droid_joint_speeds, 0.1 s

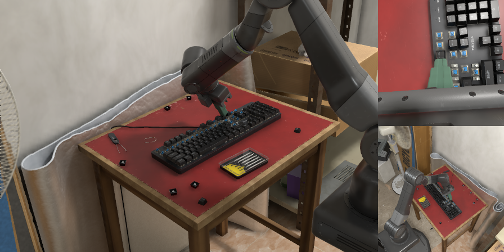R joints -15 47 85 -32 61 -54, 591 -25 45, -2 -48 -88, -100 5 0, 0. Torso joints 323. Base. Camera -246 918 710, 63 -60 -49, -71 -71 -5

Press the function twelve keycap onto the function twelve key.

[0.00, -0.09, -0.03, 0.03, 0.10, -0.07, 1.00, 0.000, 0.000, 0.000, 0.00]
